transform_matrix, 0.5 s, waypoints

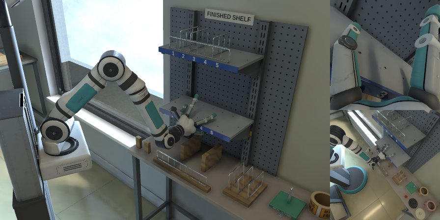R 714 -45 284, 91 40 10, 42 -87 -25, 158, tips 0 -90 146, 109 -36 132, 53 72 147, -53 72 147, -112 -36 129. Base. Camera 54 -1169 988, 35 82 -46, 92 -39 0
matrix: 0.013 0.416 0.909 0.714 -0.269 -0.875 0.404 -0.045 0.963 -0.250 0.100 0.284; gripper: 0.158; thumb: 0.000 -0.090 0.146; index: 0.109 -0.036 0.132; middle: 0.053 0.072 0.147; ring: -0.053 0.072 0.147; little: -0.112 -0.036 0.129
base: 0.000 0.000 0.000

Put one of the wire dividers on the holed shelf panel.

matrix: 0.105 0.390 0.915 0.669 -0.260 -0.877 0.404 -0.065 0.960 -0.281 0.009 0.285; gripper: 0.135; thumb: 0.000 -0.073 0.147; index: 0.113 -0.037 0.129; middle: 0.044 0.060 0.147; ring: -0.044 0.060 0.147; little: -0.112 -0.036 0.130
